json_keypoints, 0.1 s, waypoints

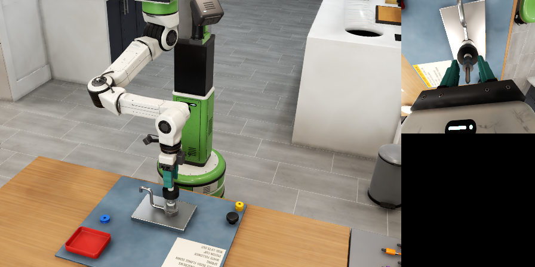R 816 236 171, 0 0 -100, -100 -4 0, 44. Base. Camera 1951 704 1078, -82 -27 -51, -32 95 2
{"arm": {"points": [815.9, 235.7, 291.1, 847.6, 236.7, 171.1, 783.8, 234.5, 171.2]}, "base": [0.0, 0.0, 0.000]}

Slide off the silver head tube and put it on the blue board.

{"arm": {"points": [815.3, 236.1, 290.9, 827.0, 236.5, 170.9, 803.2, 235.7, 171.0]}, "base": [0.0, 0.9, 0.001]}
